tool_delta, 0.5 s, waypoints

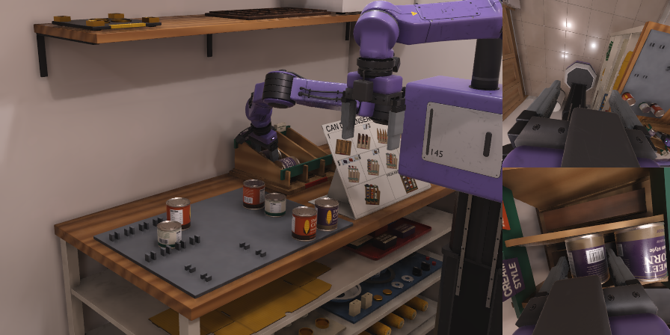R 59 635 2023, 14 91 38, 70 18 -70, 73. L 233 311 1129, 0 100 0, -70 0 71, 94. Base. Camera 1599, 0 31 95, 100 -1 0

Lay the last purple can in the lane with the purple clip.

R520497436500500500499 L500500500 B500500500
